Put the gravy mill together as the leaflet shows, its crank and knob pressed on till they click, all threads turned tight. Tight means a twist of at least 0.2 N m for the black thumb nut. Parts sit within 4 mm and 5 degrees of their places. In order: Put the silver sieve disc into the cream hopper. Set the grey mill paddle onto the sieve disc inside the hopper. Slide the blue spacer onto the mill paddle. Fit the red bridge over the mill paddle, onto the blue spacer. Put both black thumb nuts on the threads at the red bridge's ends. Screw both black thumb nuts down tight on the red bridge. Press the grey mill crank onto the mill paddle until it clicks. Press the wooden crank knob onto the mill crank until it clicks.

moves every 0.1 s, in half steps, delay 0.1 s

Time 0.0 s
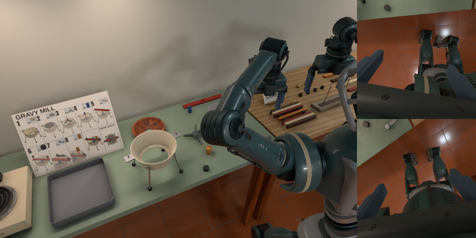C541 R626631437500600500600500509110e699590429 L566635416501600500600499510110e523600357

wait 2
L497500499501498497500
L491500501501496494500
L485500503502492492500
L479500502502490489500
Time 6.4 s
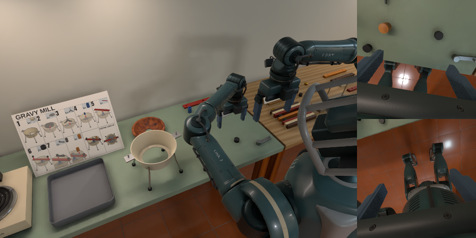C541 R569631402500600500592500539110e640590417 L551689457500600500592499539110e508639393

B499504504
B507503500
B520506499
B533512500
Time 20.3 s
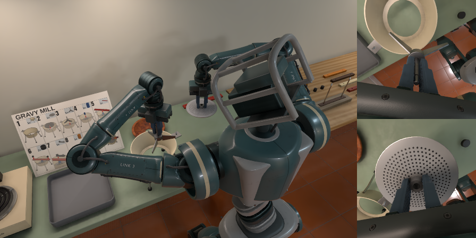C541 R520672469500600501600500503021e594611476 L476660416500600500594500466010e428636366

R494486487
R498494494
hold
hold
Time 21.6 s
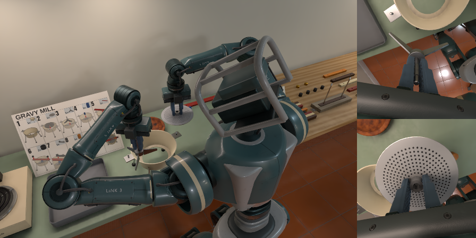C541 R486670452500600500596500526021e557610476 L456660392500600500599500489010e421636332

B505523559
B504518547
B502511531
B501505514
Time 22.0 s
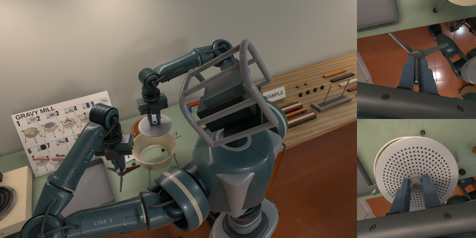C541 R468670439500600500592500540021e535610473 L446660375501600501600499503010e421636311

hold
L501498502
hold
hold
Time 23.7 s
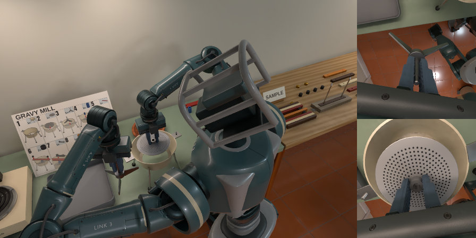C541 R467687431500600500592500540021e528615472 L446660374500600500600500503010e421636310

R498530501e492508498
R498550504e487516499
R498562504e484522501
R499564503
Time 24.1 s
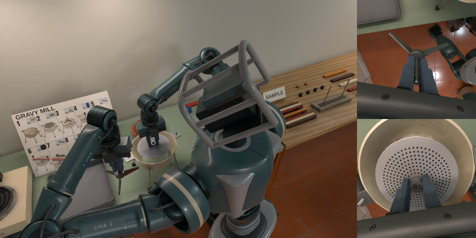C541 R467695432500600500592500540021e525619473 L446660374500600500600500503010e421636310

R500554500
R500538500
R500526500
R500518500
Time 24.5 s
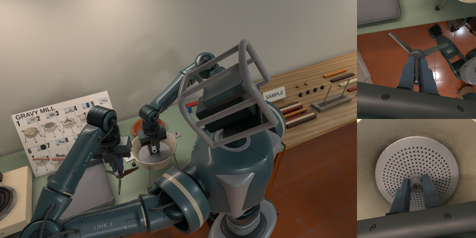C541 R467706432500600500592500540021e523623473 L446660374500600500600500503010e421636310

R500516500
R500512500
R500510500
R500506500
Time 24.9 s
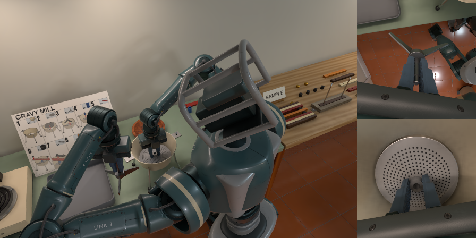C541 R467709432500600500592500540021e522625473 L446660374500600500600500503010e421636310

hold
hold
R500502500500500500523
hold
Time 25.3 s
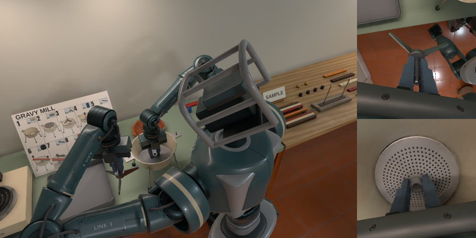C541 R467710432500600500592500540021e522625473 L447660374500600500600500503010e421636310

hold
hold
hold
hold
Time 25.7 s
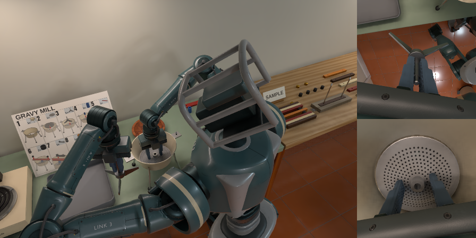C541 R467710432500600500592500540044e522625473 L447660374500600500600500503010e421636310

R500494500
R500482500
R501462502 L502500506
R503442505 L507504517
R510428518 L513510537
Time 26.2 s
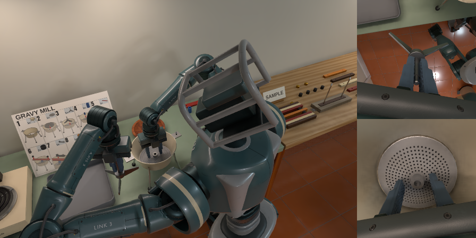C541 R467704432500600500592500540044e524622474 L447660375500600500600500503010e420635312

R517420539 L519514557
R527424561e563466525 L529516577
R534436578 L534516593
R539454589 L537512603e496474612
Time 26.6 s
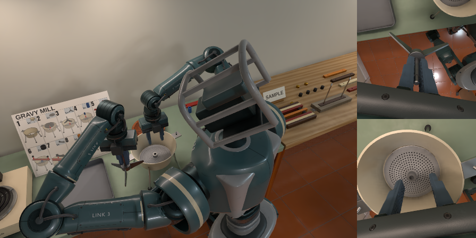C541 R471688442499600500592500540044e537616479 L451663388500600500600500503010e417632329

R541468596 L537506608e505474613
R545482598 L537508608e513478612
R544494600 L538520605e519486606
R544506600 L535534597
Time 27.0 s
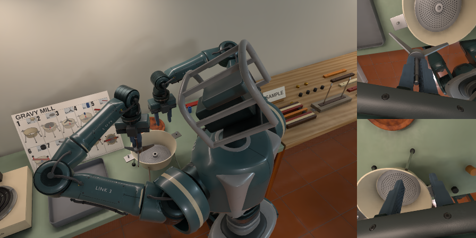C541 R480682462499600500592501540044e552617487 L459666411500600500600500503010e419627352

R543516599 L530542586
R542524597 L524542571
R541530596e550524517 L518534551
R541534596 L511524534
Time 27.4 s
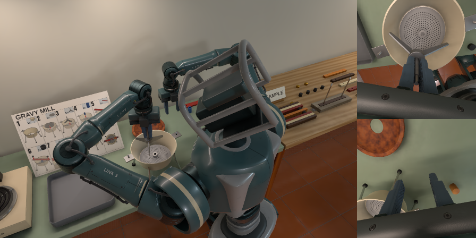C541 R490686483500600500592500540044e565623492 L465675428500600500600500503010e423630367

R540538594 L506514520
R539544592 L504506509
R540546591 L501502504
R539546589
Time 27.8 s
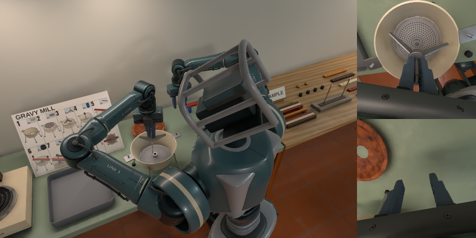C541 R498695503500600500592500540044e572630495 L467677432500600500600500503010e424631370

R539548589e516524506
R536548584
R532544575
R527536561
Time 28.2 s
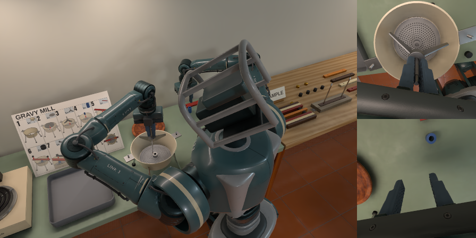C541 R506705521500600500592500540044e575636496 L467678432500600501600500503010e424631370

R520526547
R513516533
R506510520
R504504509
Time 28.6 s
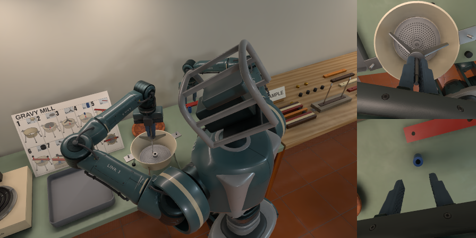C541 R510710530500600500592500540044e575639496 L467677432500600500600500503010e424631370

hold
R500500500
hold
hold
R499512506 L502510499
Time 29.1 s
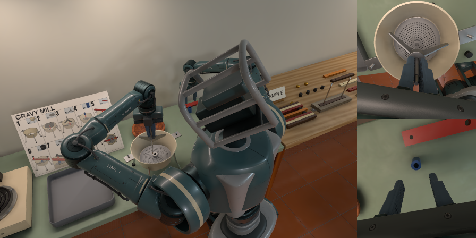C541 R511711531500600500592500540044e575639496 L467677432500600500600500503010e424631370

R498528511 L502526496499502498500
R496550512 L502544496
R496564512 L501554497498502501500
R498564508 L502556499498504501500
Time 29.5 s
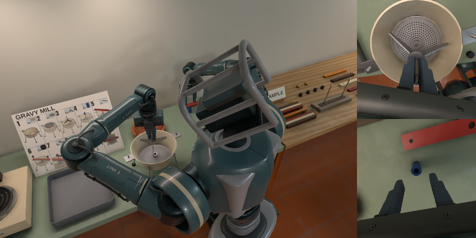C541 R510716533500600500592500540044e573642497 L467683431501600500600499502010e423634370

R499550503 L502550499
R500532500 L502538499e497512499
R500520500e493502500 L501526497
L500518500
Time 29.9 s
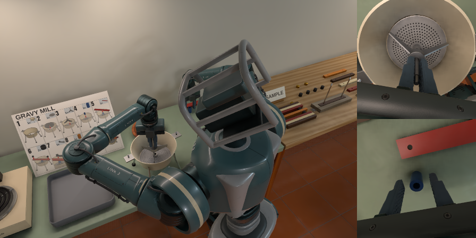C541 R510728534500600500592500540044e570647497 L467694431500600499600500500010e422639370

L500516500
L498514501
L500514500
R500500500 L500514500
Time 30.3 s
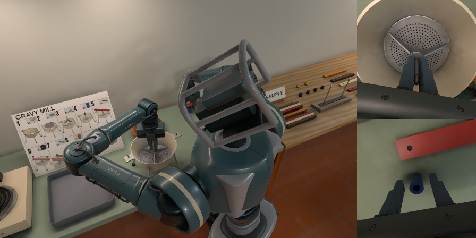C541 R510728534500600500592500540044e569646497 L467698431500600499600500500010e422641371

L500512500
hold
hold
hold
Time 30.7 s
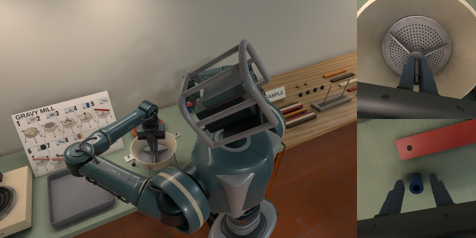C541 R510728534500600500592500540044e569646497 L467699431500600500600500500010e422641371

R500500500500500500470 L500502500500500500537
hold
hold
hold
L500500500
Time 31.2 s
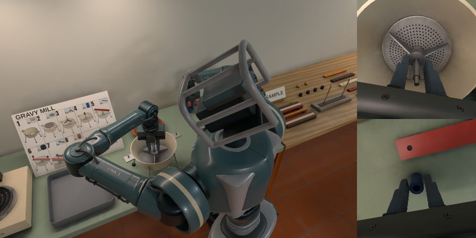C541 R510728534500600500592500540020e569646497 L467700431500600500600500500035e422641371

hold
hold
R500500500500502500493
R500492500500500500504 L500496500
R500480500500500500500 L500488500
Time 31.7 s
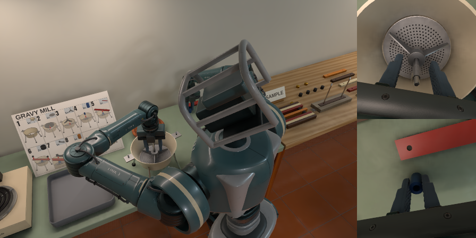C541 R510728534500600500592500539020e570646497 L467699431500600500600500500047e422641371

R497466492 L500470500
R492458481 L500450500
R483452461 L499438498500498500500
R472450437 L497434499500494500500
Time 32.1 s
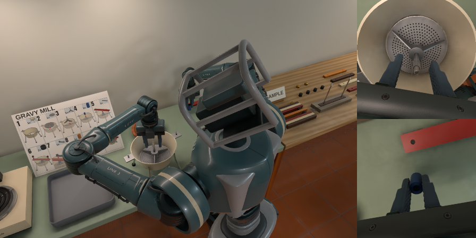C541 R508720530500600500592500539020e572642497 L467690431500600500600500501047e422637370

R464448418 L484442499500484500500
R460448409 L462456497500472500500
R458448407e485464493 L439472493500454500500
R457450406e477462491 L427484492500436500500
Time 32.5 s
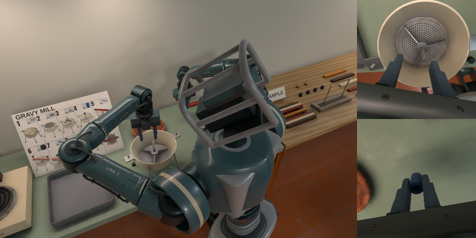C541 R500708511500600501592500539020e571635496 L460680430500600500598500522047e421633366

R459452404e472464490 L427494492500422500500
R459450404 L432500493500416500500
R457450406 L438502494500412500500e493492468
R456450404 L442504493500412500500
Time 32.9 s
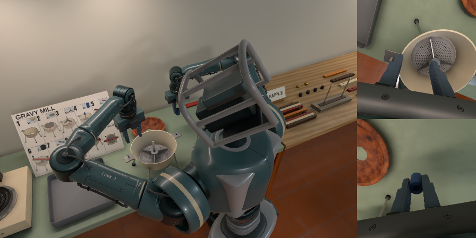C541 R491698491500600500592500539020e564628493 L445680429500600500568500573047e419632358

R457452406 L445502494500412500500
R456452404e447464476 L445504494500412500500
R458456403e444462471 L441504495500412500500
R457460401e440466468 L435502494500412500500
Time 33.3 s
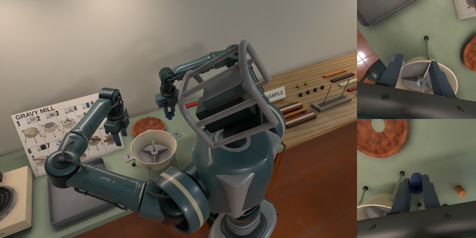C541 R482688471500600501592500539020e553620488 L433681427500600500510500600047e418631353

R456464400e437470465 L429500492500420500500
R456468400e434474460 L429498492500432500500
R455472402e436478456 L435496494500448500500
R460476409e438482455 L445494494500464500500
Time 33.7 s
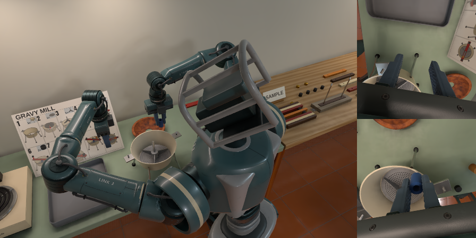C541 R473681452500600501592500539020e543616482 L420680426501600500463500593047e418631351

R466482422e447484458 L461496495499478503500
R474488440e460488467 L477498499499488503500
R483492461e474494476 L488500501
R490494478499498498500 L496500501500498500500
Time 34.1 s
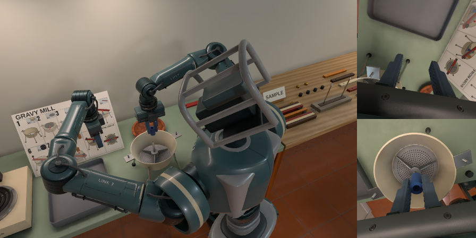C541 R466677436500600501592500539020e531612472 L412680425500600500450500586047e417631350

R494498487
hold
hold
hold
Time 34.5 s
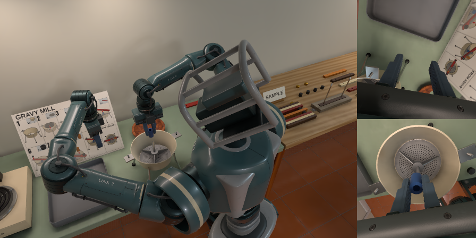C541 R466677435500600500592500540020e529612471 L412680425500600500449500586047e417631350

hold
hold
R501500502
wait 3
R504506492
R508514483499502503500
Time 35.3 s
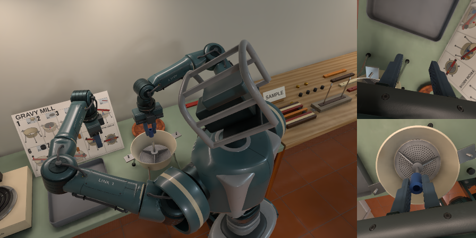C541 R466677435500600500592499540020e529612471 L412680425500600500449500586047e417631350

R506520484
R503520491
R502518496
R502516499
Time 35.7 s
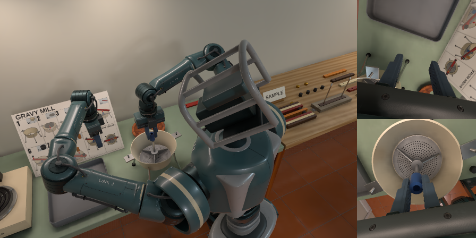C541 R467681432499600500592501539020e529613472 L412680425500600500449500586047e417631350

R500514500
R500514500
R500514500
R500514500
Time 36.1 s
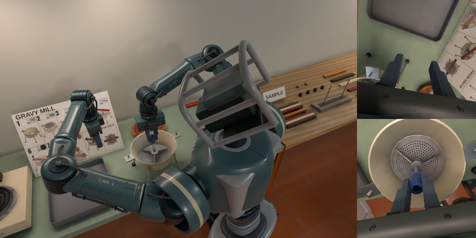C541 R467684432499600500592501539020e528614472 L412680425500600500449500586047e417631350

R499516498
R500522500
R498532501
R499542503e490510500
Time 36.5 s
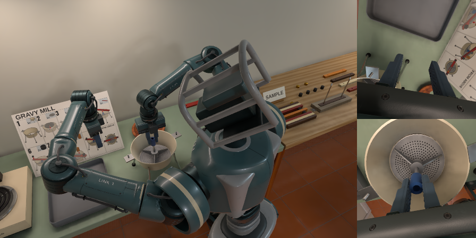C541 R467688432499600500592501539020e527616473 L412680425500600500449500586047e417631350

R500542500e490510500
R500536500
R500528500
R500518500
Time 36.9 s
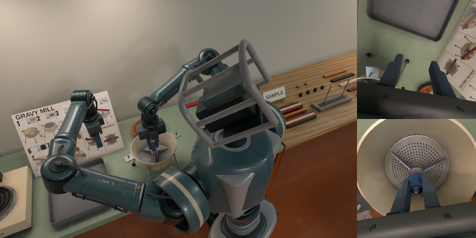C541 R467697432499600500592501539020e525619473 L412680425500600500449500586047e417631350

hold
R500502500
hold
hold
R500502500500500500530
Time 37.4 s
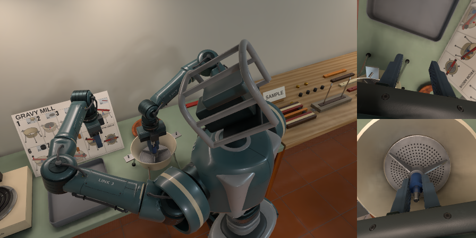C541 R467698432499600500592501539020e525619473 L412680425500600500449500586047e417631350

hold
hold
hold
R500498500
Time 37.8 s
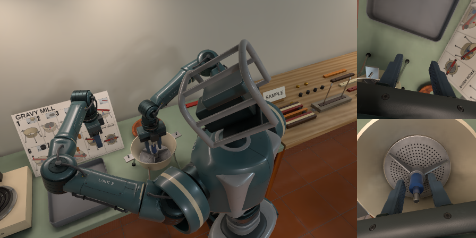C541 R467699432499600500592501539049e525619473 L412680425500600500449500586047e417631350

hold
R500494500
R500486500
R500470500
